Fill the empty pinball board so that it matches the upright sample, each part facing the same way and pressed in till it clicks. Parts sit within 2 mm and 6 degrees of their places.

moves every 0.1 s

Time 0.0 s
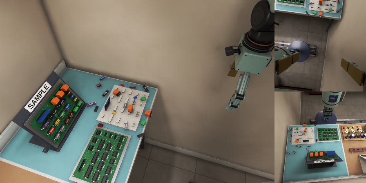C551 R596660377500600500532500595176e596471323

R500500500500500500460
R496500502500502500460
R489499504500504500460
R475498509500508500460
R461497514500513500460
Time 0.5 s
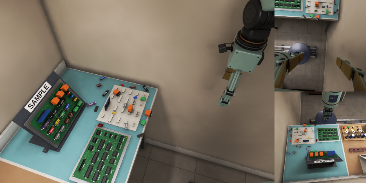C551 R588660380500600500541500591136e593471323

R450498517500517500460
R444497519500519501460
R441497520500520502460
R440497521501520502460
R440497521501521502460
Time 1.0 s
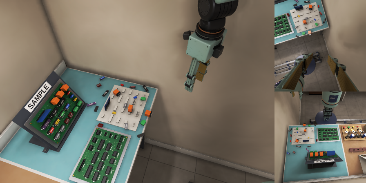C551 R558658391503600500571498570064e577475328

R440497520500521503460
R440497521501520503468
R440497521501520503500
R440496520501521503500
R441497521501521503500
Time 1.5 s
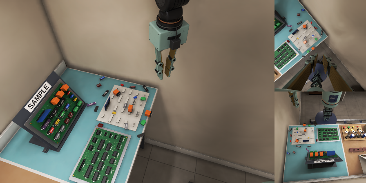C551 R526656403502600500593498537025e560481333

R440497521501520503500
R441497521500520503500
R441497521500521502500
R440498522501521502500
R440497522502520502500
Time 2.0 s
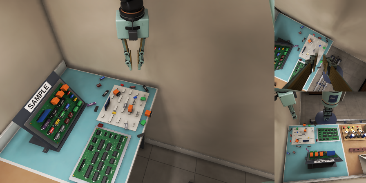C551 R493654415502600499600498498025e543491340

R441497522502520503500
R441497521501521503500
R440497521501521502500
R443498521501519502500
R448498519501518502500
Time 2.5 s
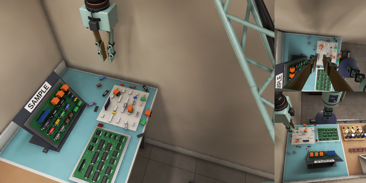C551 R462652426502600499592497461025e525505347

R460499516502514503500
R473500510502509503500
R487499506501505502500
R495500503501502502500
hold
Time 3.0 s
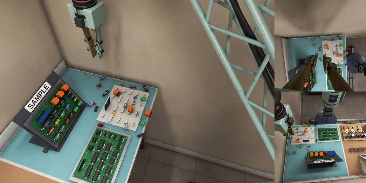C551 R452652430501600500586499450025e518512350

R501499500
hold
R500502500
R500506500e500506500
R500513500e500513500
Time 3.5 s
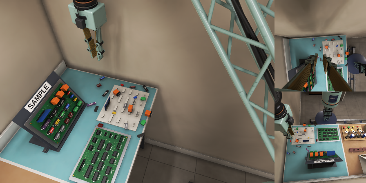C551 R452653430500600500587500450025e519512350

R500519500e500519500
R500522500e500522501
R500526500e499524502
R500526500e499523502
R500522500e500521501
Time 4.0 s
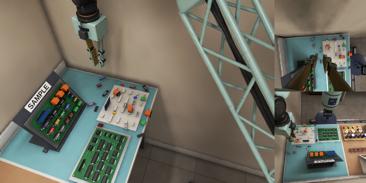C551 R452666430500600500587500450025e518524351

R501520500e500520500
R500521500e500520500
R500520500e500520500
R500519500e500520500
R500518500e500520500
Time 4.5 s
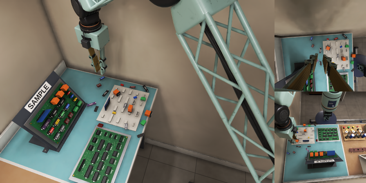C551 R452677430500600500587500450025e519535351

R500519500e500520500
R500521500e500521500
R500521500e500521500
R500522500e500521500
R500519500e500520500
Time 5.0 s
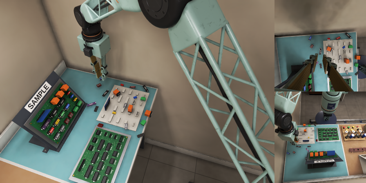C551 R452689430500600500587500450025e519546351

R500519500e500520500
R500518500e501520500
R500515500e501519499
R500509500e501512499
hold
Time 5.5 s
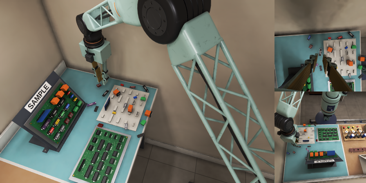C551 R452696430500600500587500450025e519556350

hold
hold
hold
hold
R500508500500500500494
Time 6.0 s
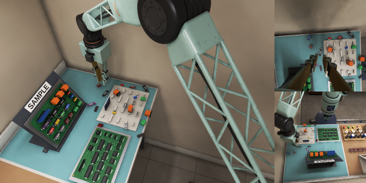C551 R452696430500600500587500450025e519556350

R500519499
R500534499
R500541499
R500536500
R500524500
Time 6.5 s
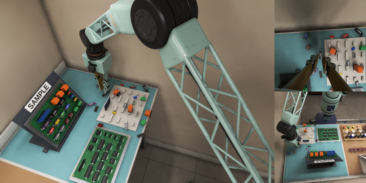C551 R452714430501600500587499450019e515563354

R501510499
hold
R500500500
hold
hold
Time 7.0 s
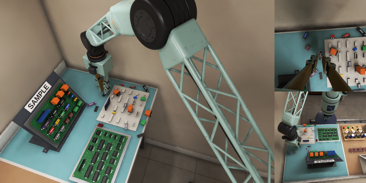C551 R452715430500600500587500450019e515564355

hold
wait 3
R500506500
R500511499
R500515500
R500512500
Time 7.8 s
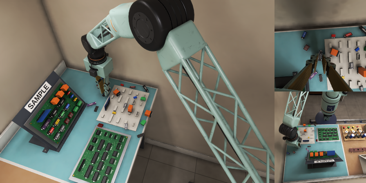C551 R452720430500600500587500450019e514566356

R500509500
R500504500
R500501500
R500501500500499500492
hold
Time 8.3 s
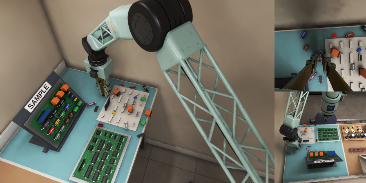C551 R452722430500600500587500451018e513567357

R500500500
hold
hold
hold
R500494500
R500485499500500500495
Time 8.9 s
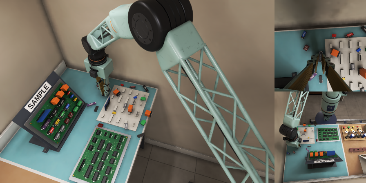C551 R452720430500600500587500451013e513566357

R500473495500495500500
R501466491500489500500
R501469483499480499500
R501479476499471499500
R501491471499465499500
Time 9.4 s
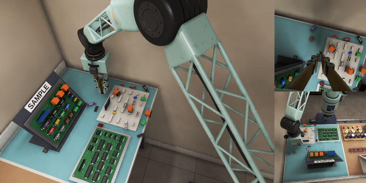C551 R452706421500600501599500485013e517556348

R503497470499464499500
R502501469499463499500
R502499469499463499500
R502499469499463500500
R502500469499463500500
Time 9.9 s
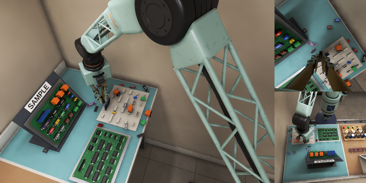C551 R453706404500600501585500553013e518548338

R502500469499463500500
R502500470499463499500
R502499470499462499500
R501500469499462499500
R502499469499463499500
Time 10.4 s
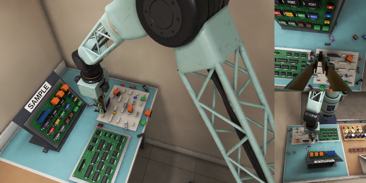C551 R454706387500600502529499596013e518541329

R502500469499463499500
R502501469499463499500
R502500469499463500500
R502500469498463500500
R502499470498463500500
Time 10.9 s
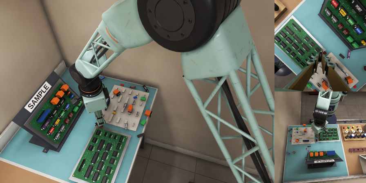C551 R455706370500600501459499591013e519536320

R502499469499463499500
R502501469499463499500
R502505470499463500500
R502510472499465500500
R502517476499472500500
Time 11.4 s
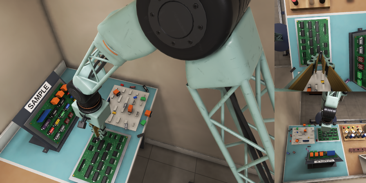C551 R455709354499600501411499545013e518533311

R501522483499480499500
R500519491499489500500
R500512496499495500500
R501506499
hold
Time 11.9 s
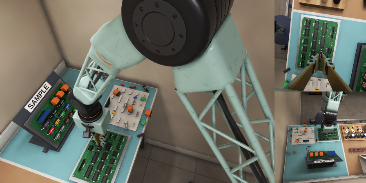C551 R456716351500600500405500531013e513536312

hold
hold
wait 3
R499501500
R499502500
R499503500
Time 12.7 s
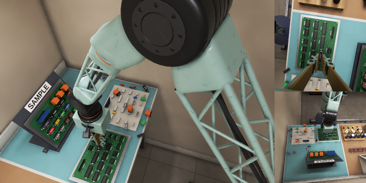C551 R455717351500600500405500531013e513536312

R500503500
R500503500
R500502500
R500503500
R500504500
R500506500
R500507500
